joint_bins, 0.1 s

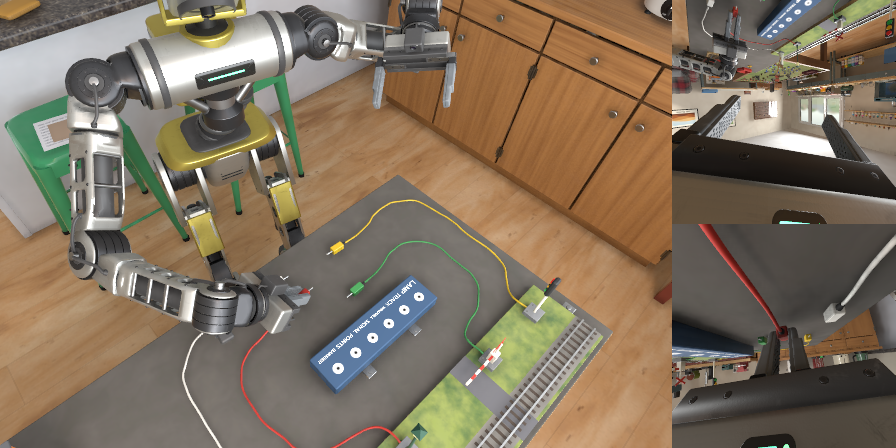R joints 46 24 -39 81 -91 86 -69, 471 -39 31, -16 74 -66, -96 -26 -6, 13. L joints 5 68 37 138 -81 67 -8, 370 241 312, 71 -59 -39, 69 68 24, 110. Torso joints 352. Base. Camera 868 -216 780, -53 34 -78, 50 86 3

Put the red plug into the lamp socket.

127 130 129 138 125 124 123 0 128 128 128 128 128 128 128 255 128 128 128 128
